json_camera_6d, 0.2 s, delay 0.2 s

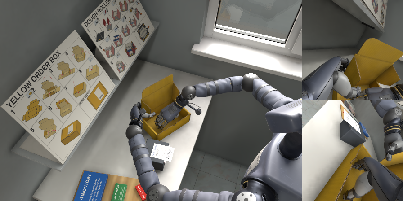R 87 124 1567, -17 51 84, -74 49 -45, 82, tips 13 -2 125, 18 92 126, 4 96 126, -13 97 122, -27 97 106. L -15 45 1479, 65 -15 74, 67 56 -48, 60, tips 15 -9 124, 21 -84 125, 4 -84 125, -13 -84 122, -28 -86 110. Base. Camera 1286, 0 -65 -76
{"right": {"position": [0.087, 0.124, 1.567], "rotation": [0.646, 0.704, -0.295, -0.744, 0.494, -0.450], "gripper": 0.082, "thumb": [0.013, -0.002, 0.125], "index": [0.018, 0.092, 0.126], "middle": [0.004, 0.096, 0.126], "ring": [-0.013, 0.097, 0.122], "little": [-0.027, 0.097, 0.106]}, "left": {"position": [-0.015, 0.045, 1.479], "rotation": [0.347, -0.815, -0.463, 0.674, 0.560, -0.481], "gripper": 0.060, "thumb": [0.015, -0.009, 0.124], "index": [0.021, -0.084, 0.125], "middle": [0.004, -0.084, 0.125], "ring": [-0.013, -0.084, 0.122], "little": [-0.028, -0.086, 0.110]}, "base": [0.000, 0.000, 0.000]}

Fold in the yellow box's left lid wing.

{"right": {"position": [0.089, 0.137, 1.586], "rotation": [0.658, 0.689, -0.305, -0.738, 0.510, -0.442], "gripper": 0.080, "thumb": [0.015, 0.002, 0.125], "index": [0.021, 0.096, 0.126], "middle": [0.004, 0.095, 0.126], "ring": [-0.013, 0.097, 0.122], "little": [-0.028, 0.098, 0.106]}, "left": {"position": [-0.012, 0.050, 1.477], "rotation": [0.348, -0.815, -0.463, 0.674, 0.561, -0.481], "gripper": 0.059, "thumb": [0.015, -0.009, 0.124], "index": [0.021, -0.083, 0.125], "middle": [0.004, -0.084, 0.126], "ring": [-0.012, -0.085, 0.122], "little": [-0.028, -0.086, 0.110]}, "base": [0.000, 0.000, 0.000]}
